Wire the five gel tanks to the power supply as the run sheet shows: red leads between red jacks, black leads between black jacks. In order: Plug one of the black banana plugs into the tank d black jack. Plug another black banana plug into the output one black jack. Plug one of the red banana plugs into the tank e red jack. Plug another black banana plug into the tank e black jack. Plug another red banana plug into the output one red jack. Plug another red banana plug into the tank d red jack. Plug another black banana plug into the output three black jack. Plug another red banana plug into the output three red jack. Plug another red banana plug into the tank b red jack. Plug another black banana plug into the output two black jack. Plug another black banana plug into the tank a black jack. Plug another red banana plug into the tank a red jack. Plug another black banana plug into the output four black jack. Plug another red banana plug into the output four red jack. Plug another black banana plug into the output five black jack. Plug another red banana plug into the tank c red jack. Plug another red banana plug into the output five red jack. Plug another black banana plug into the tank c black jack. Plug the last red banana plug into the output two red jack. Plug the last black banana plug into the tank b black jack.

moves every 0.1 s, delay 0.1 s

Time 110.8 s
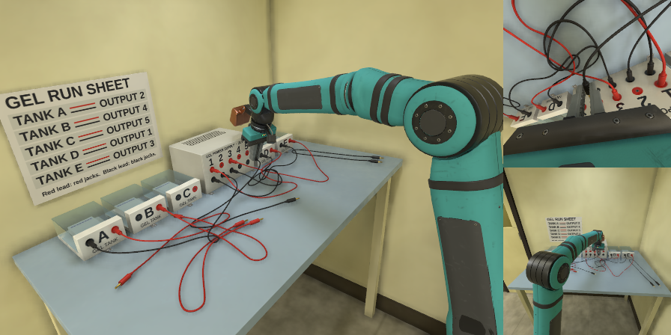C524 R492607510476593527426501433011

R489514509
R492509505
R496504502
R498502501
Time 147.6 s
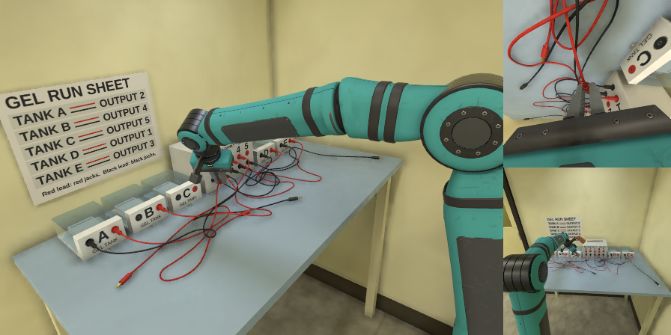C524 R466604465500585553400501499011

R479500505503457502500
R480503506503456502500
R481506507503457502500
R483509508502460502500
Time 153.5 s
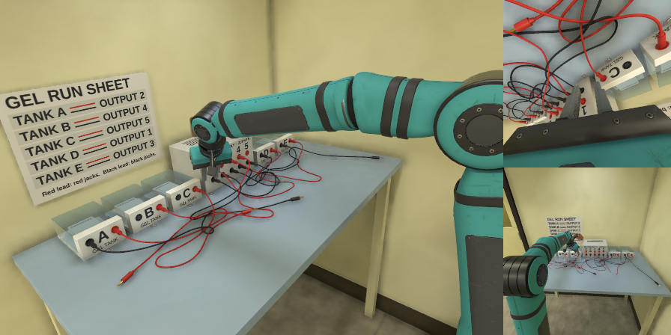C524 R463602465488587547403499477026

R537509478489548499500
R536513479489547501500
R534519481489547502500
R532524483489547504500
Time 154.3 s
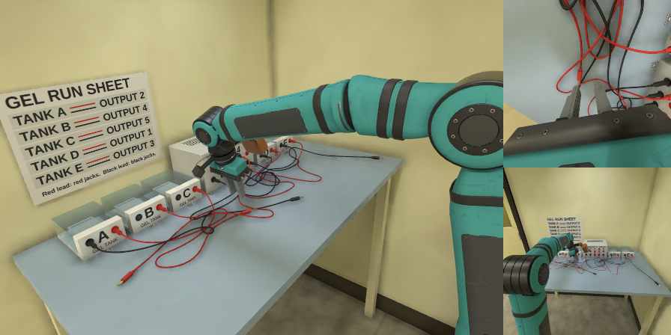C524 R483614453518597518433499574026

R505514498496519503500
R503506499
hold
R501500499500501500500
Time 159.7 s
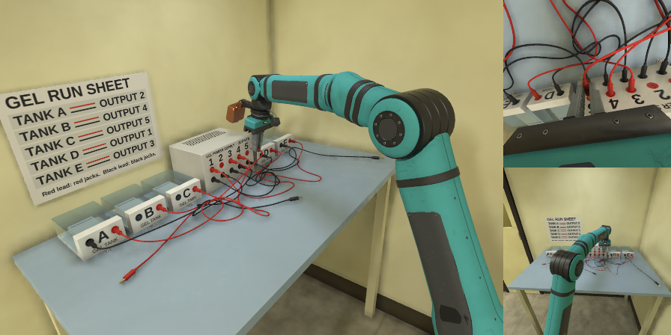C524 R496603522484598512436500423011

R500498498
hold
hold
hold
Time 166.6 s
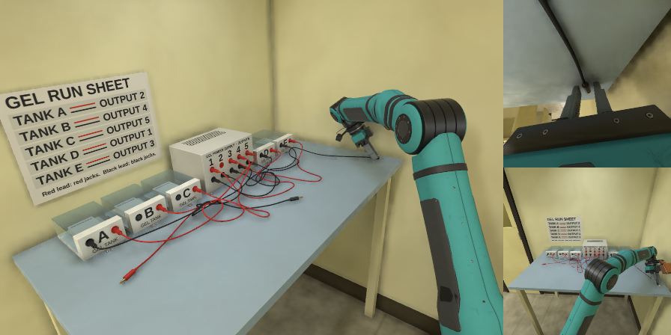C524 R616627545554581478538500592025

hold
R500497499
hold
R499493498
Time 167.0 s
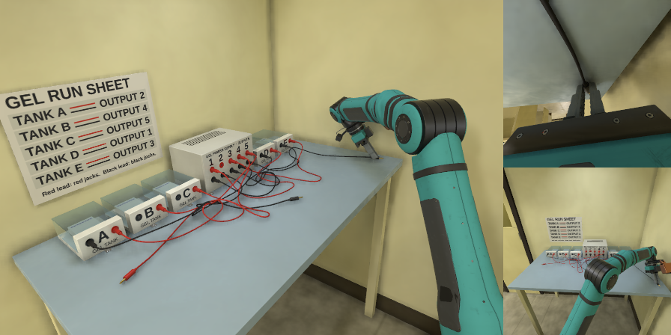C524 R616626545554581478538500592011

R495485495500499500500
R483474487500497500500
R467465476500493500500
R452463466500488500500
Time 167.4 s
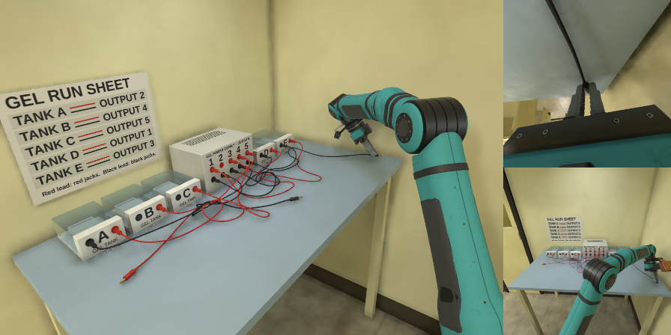C524 R609618540555581480534500594011

R442466460500482500500
R438471458500477500500
R436475458500472500500
R435479457500469501500
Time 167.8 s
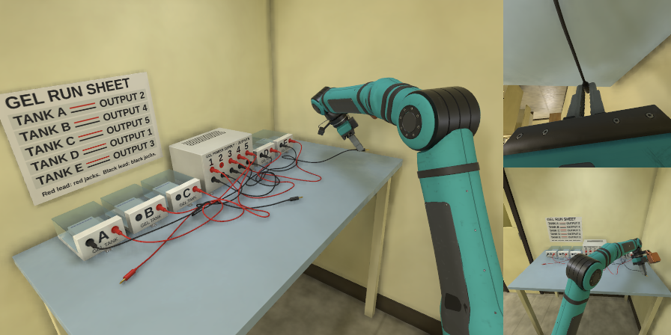C524 R591610529559580493512500599011

R435481457500466501500
R434483457500464501500
R434485457500463501500
R433486457500464501500
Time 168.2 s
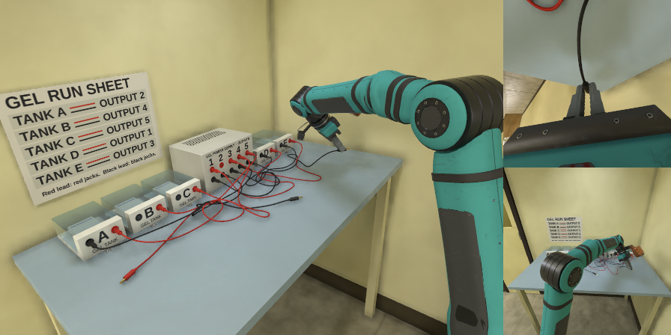C524 R566604513556580519467500594011

R433488457500464501500
R433489457500463501500
R432490457500463501500
R432491458500463501500
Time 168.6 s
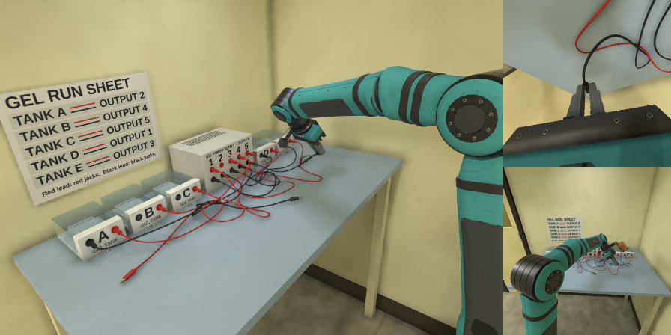C524 R544601500544580540431501572011

R431492458500463501500
R431493459500463501500
R431494459500463501500
R430495460500463502500
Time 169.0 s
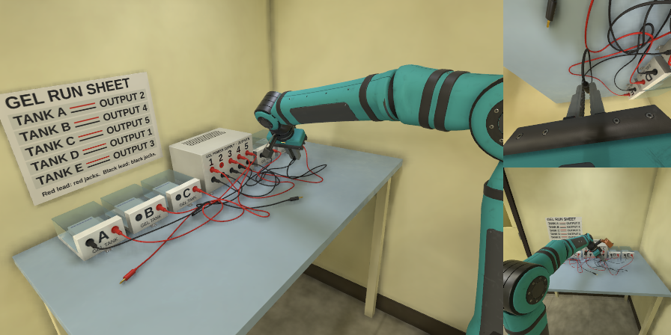C524 R523599488526580553410501543011

R430496460500463502500
R429497460500463502500
R429498461500463501500
R429500462499463501500
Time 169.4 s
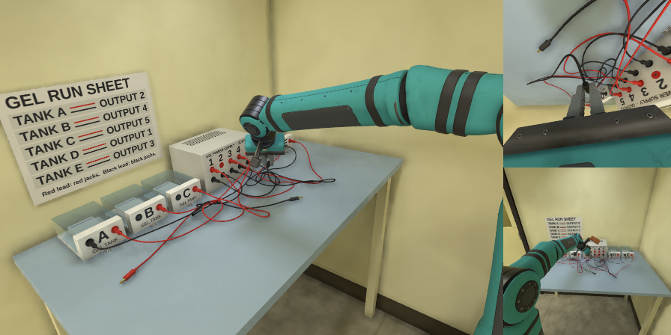C524 R497598474499580559400501496011

R428502464499463501500
R428504466499463501500
R427506467499463502500
R426509469500465502500
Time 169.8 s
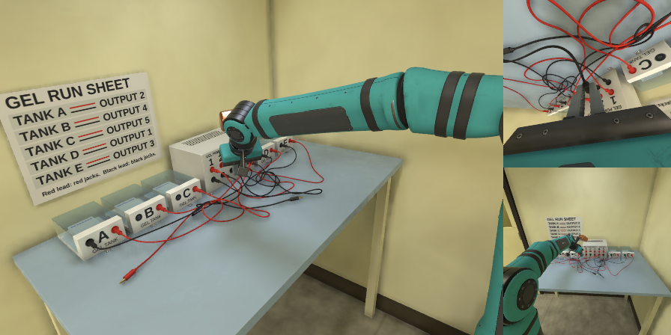C524 R476600464478581554408502460011

R426513472500468502500
R429518479500472501500
R436522487499477501500
R448523495499481501500
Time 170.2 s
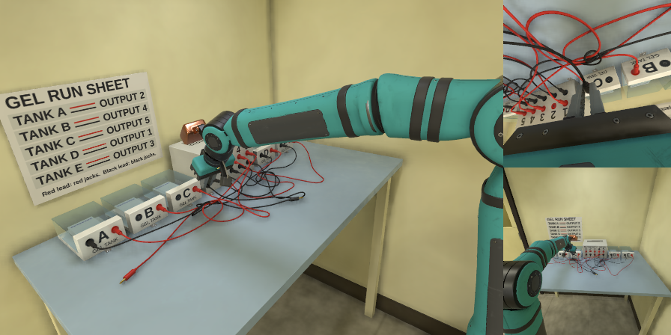C524 R452606456461581544426501432011

R464521501499486501500
R479515504500491501500
R490507503500495501500
hold
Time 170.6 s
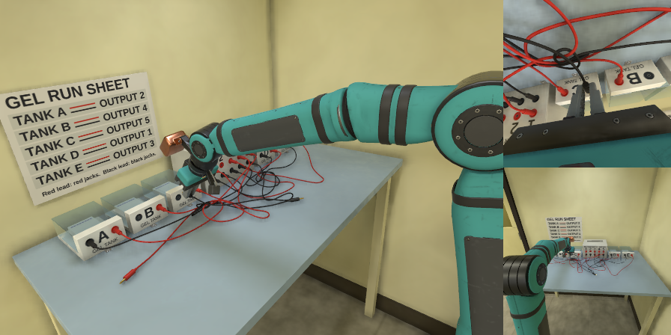C524 R443612457455581538436501423011

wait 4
R501499500
hold
R501499500
R501499500
hold
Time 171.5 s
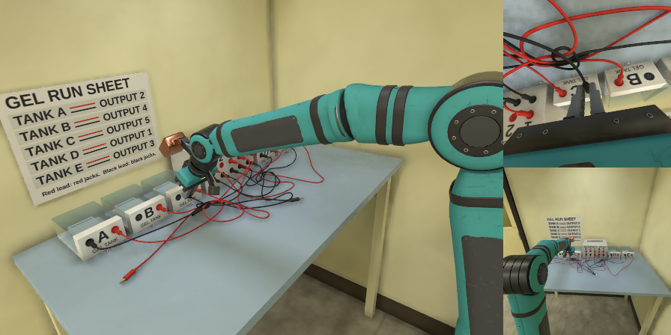C524 R443612457455581538436500423011

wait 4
R497507502
R494515505
R492517507
R492512507
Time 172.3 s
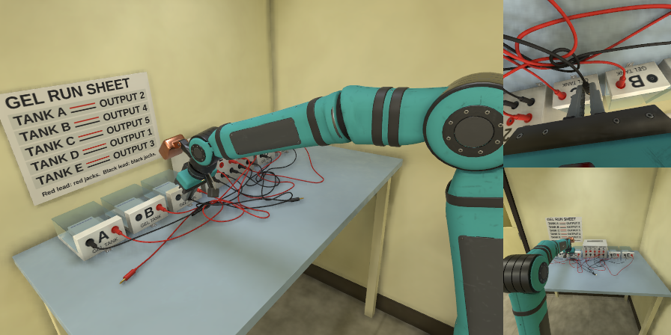C524 R441616459455581538436500423011

R492504506
R491500507
R490499508
R489499509
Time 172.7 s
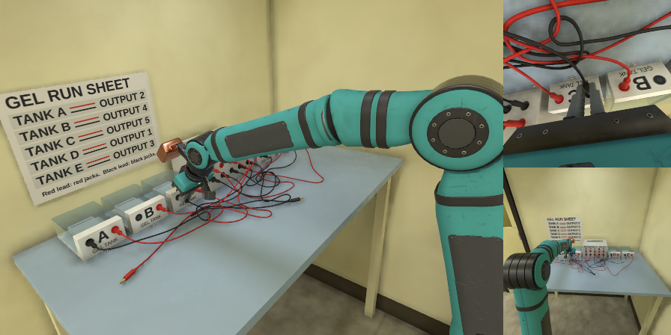C524 R438617462455581538436500423011

R490499509
R491499508500500501500
R493499506
R495499504
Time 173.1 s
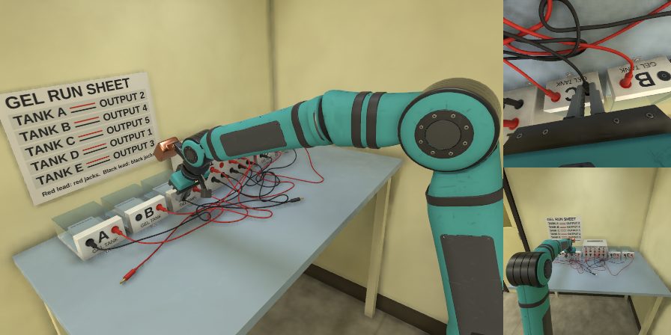C524 R436617463455581537436500423011

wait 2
R499499501
R501499499
R502499498
hold
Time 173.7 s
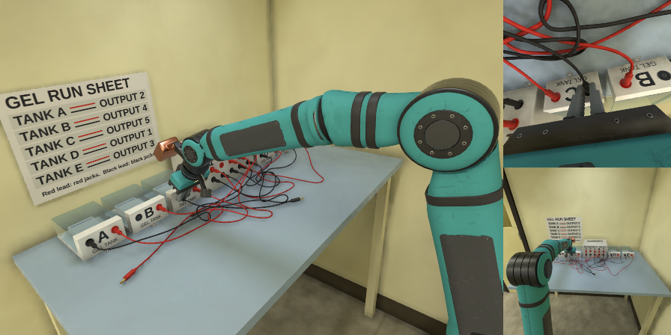C524 R436617463454581537436500423011

hold
hold
R502499499500500500515
hold
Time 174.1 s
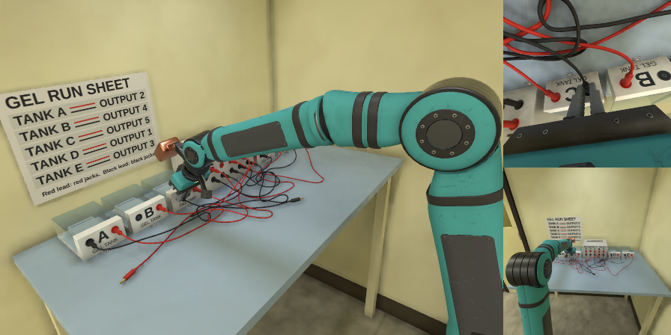C524 R436617463454580538436500423014

R501498499
hold
R502495498
R504488496
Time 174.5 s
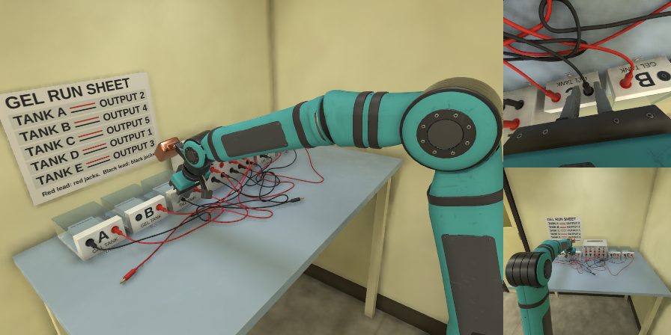C524 R436617463454581538436500423026

R507478489500498500500
R508469480500494500500
R504467468500486499500
R498473457499476498500
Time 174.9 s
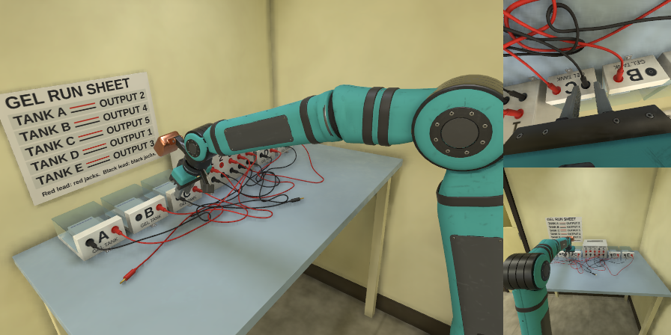C524 R438609457452581535441500419026

R492482449499467498500
R488490445499460498500
R487493443499457498500
R486495442499455498500
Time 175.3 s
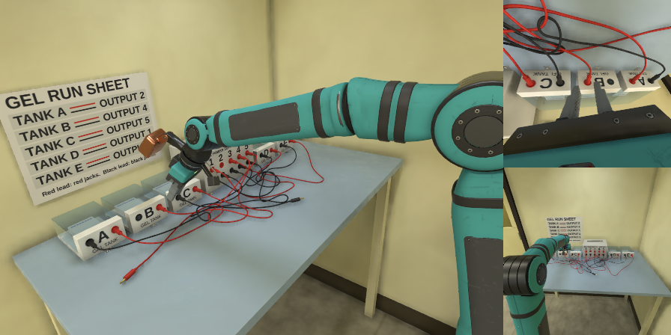C524 R434604438445583510484501401026

R485498442499455498500
R485501443499455498500
R484504443499455498500
R484506443499455498500
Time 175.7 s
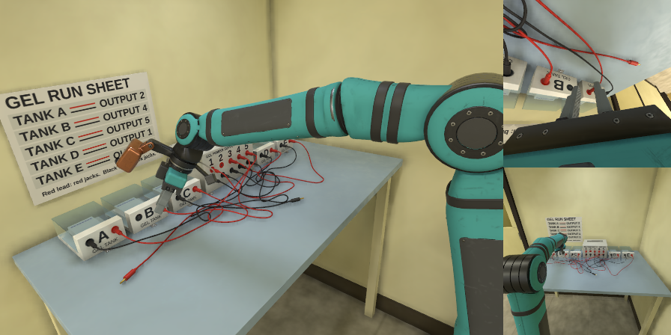C524 R429605420449584482535501406026

R484509444500455498500
R484512445500455498500
R485517447501456498500
R485523450501459498500
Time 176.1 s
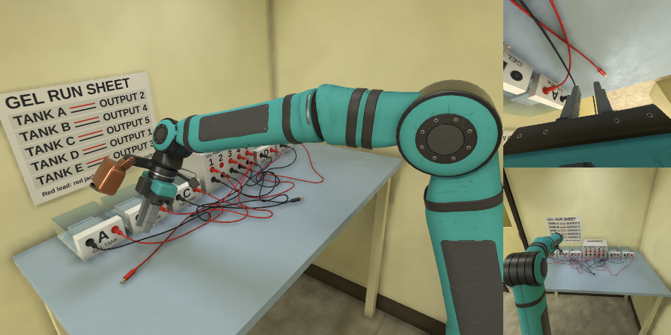C524 R424609404463586464572501430026

R488526458501465498500
R492525471500473498500
R495523483500482499500
R498523490
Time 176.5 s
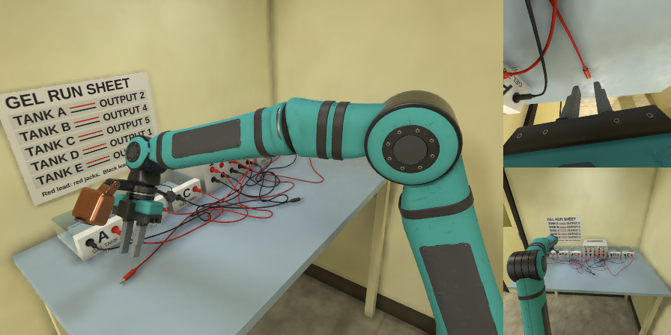C524 R420618393480587455592501460026

R499523494
R499522495
R499519496
R499514497
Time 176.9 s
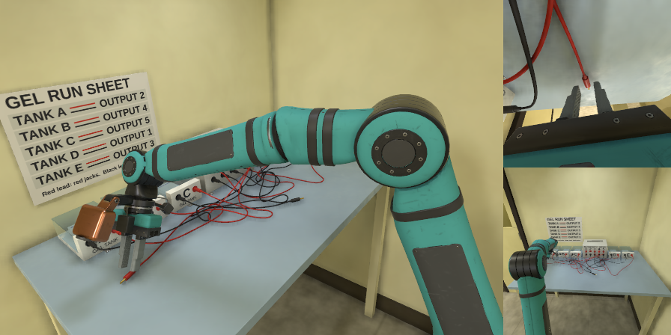C524 R420625391481587454592500462026

R501508498
R501503499
hold
hold
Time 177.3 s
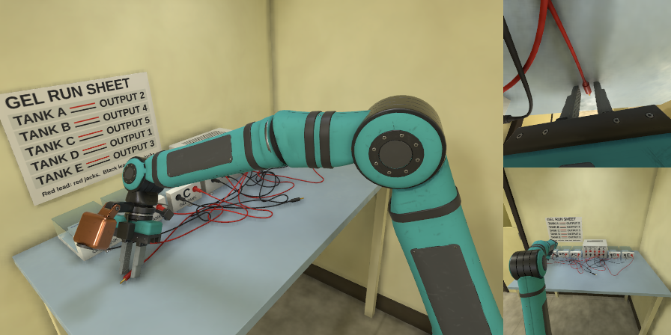C524 R420627391481587454592500462026

R501499500500500500474
hold
hold
hold
R500497500
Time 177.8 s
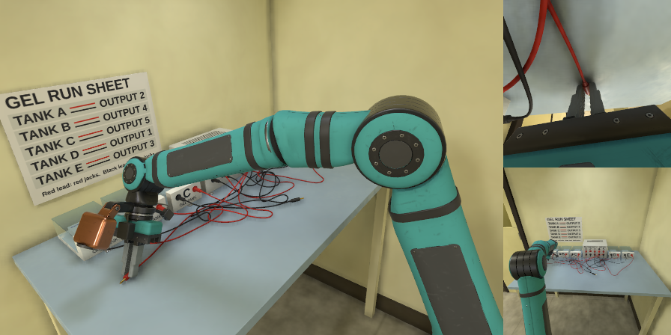C524 R420627391481587454592500462011

R500488500
R502475501
R508458509500504500500
R515446519500508500500
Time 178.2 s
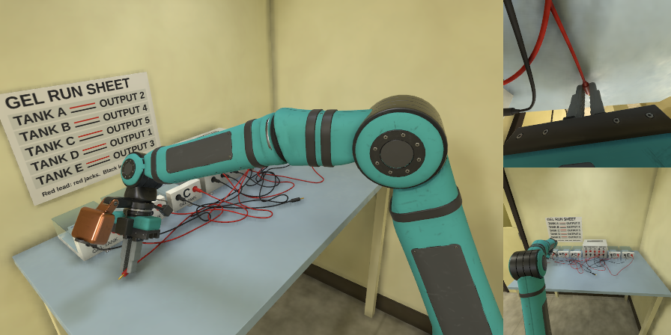C524 R420621391480587454592500461011

R525445535500516500500
R533451547500522500500
R538462556500529500500
R541469560500533500500
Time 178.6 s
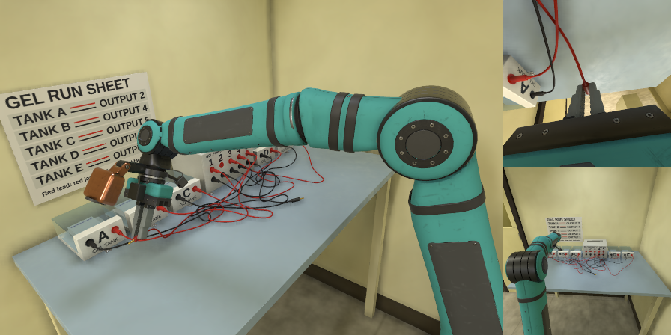C524 R431603408469586461578500437011

R542475563501535500500
R543479564501535500500
R543482565501535500500
R543485566501536500500
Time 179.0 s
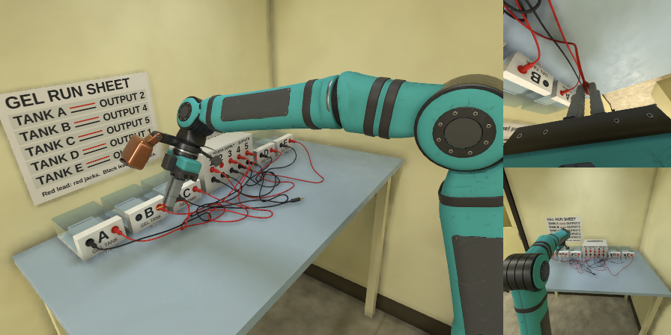C524 R445596429456586475547499412011

R542488567501536500500
R542490568501536500500
R541493569501536500500
R540495569501536499500
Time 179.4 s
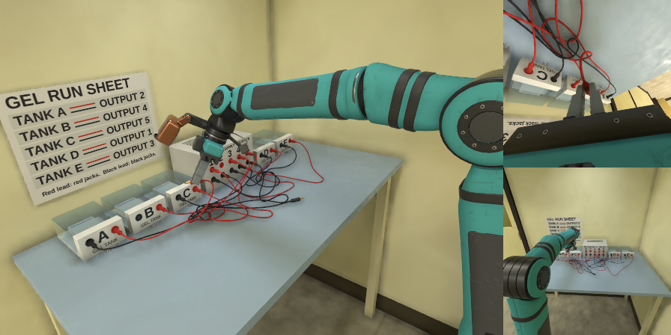C524 R459594451450586495508499400011

R538497570501536499500
R537500571502536499500
R534504572502536499500
R530509571502535500500
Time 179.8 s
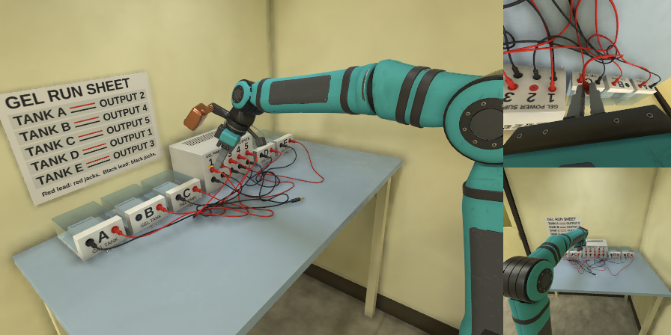C524 R470594472452587513472499404011

R522515566501532500500
R513520559501528500500
R504520544501521499500
R498517528502515499500
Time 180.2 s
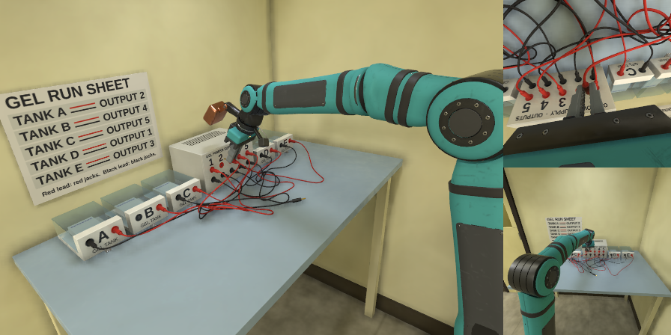C524 R475600493459587529440499420011

R496511514
hold
hold
hold
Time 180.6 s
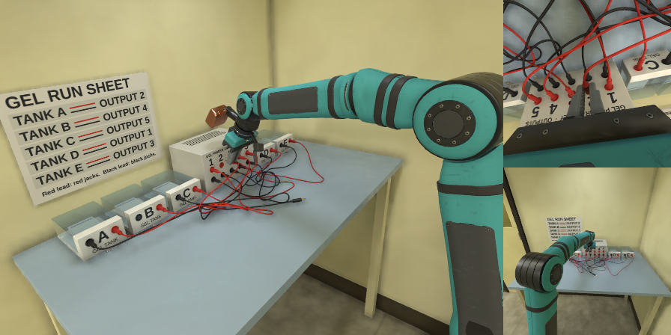C524 R474602496461587532437500423011

hold
R497508501
R493515503
R491516505
R492510506
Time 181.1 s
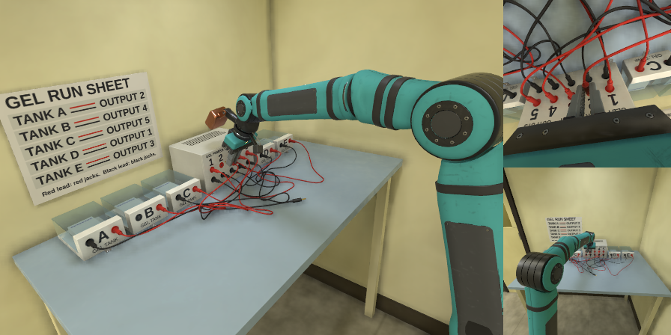C524 R473606497461587532437500423011

R492503506
R491500506
R490500507
R489499508
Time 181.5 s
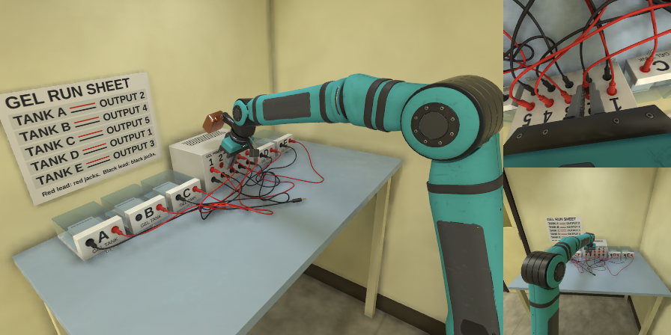C524 R470608499461587532437500423011

R489498508
R490498507
hold
R495498503
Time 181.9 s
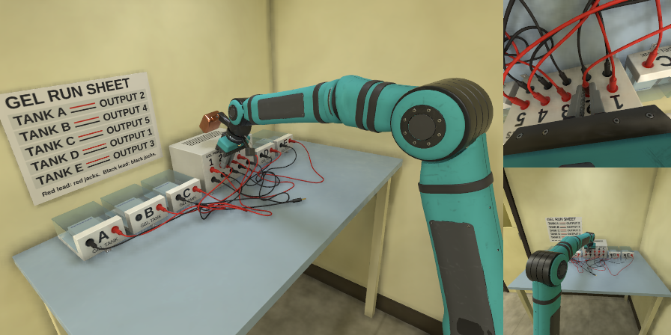C524 R467608501462587531437500423011

hold
hold
R499498500
R501498498
hold
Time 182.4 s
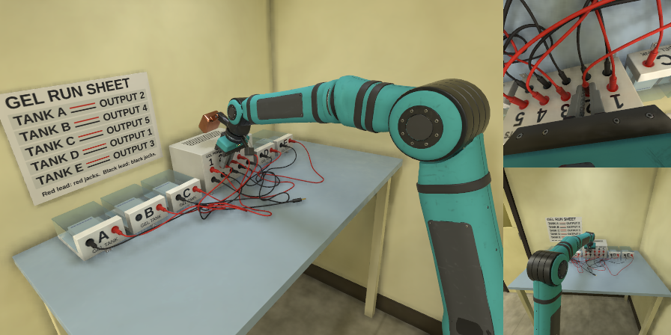C524 R467608501462587531436500423011

R501498498
R501498498
hold
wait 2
R501498498500500500514
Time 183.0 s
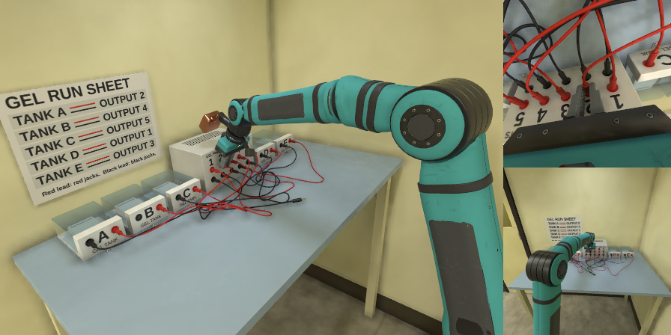C524 R467608501461587532436500423011

hold
hold
hold
R501498499
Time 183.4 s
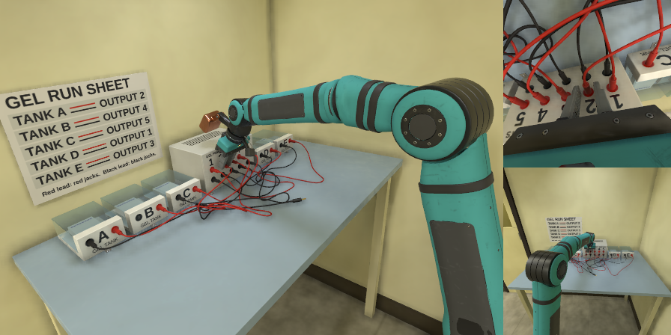C524 R468608501461587532436500423025

R502492497
R506485494500501500500
R512475490500504500500
R520470485500508500500
R529473479500517500500
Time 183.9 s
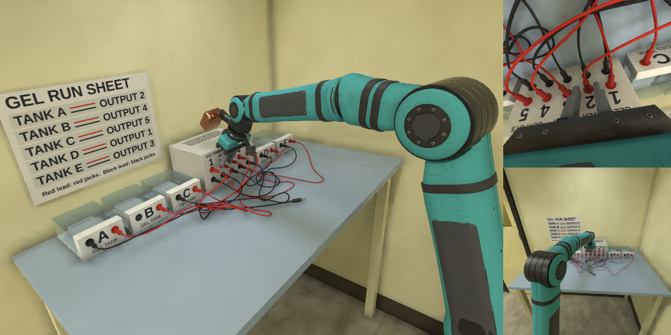C524 R470603500462587533435500424025

R536481475500527500500
R540491473500536500500
R542497473500542500500
R543501473501545500500
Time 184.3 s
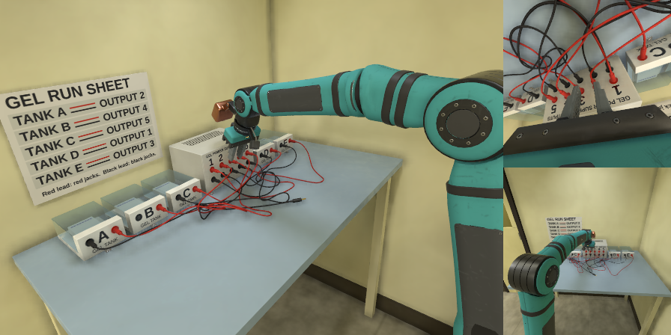C524 R481598492474587542415499448025

R543503473501546499500
R544505473501547499500
R544508474500547499500
R543510474500548499500
